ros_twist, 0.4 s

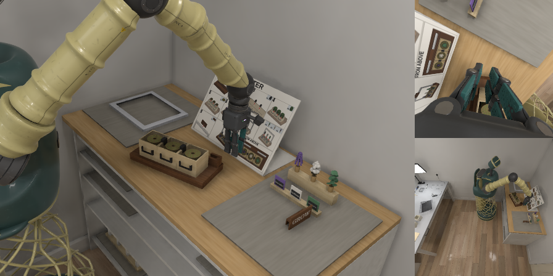R 752 -89 145, -1 0 -100, -85 -53 1, 18. Base. Camera 259 -1174 915, 29 80 -53, 95 -32 4

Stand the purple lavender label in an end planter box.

twist: {linear: {x: 0.201, y: -0.133, z: -0.026}, angular: {x: 0.01, y: 0.01, z: -0.23}}
gripper: {position: 0.018}
cmd_vel: {linear: {x: 0.000, y: 0.000}, angular: {z: 0.000}}
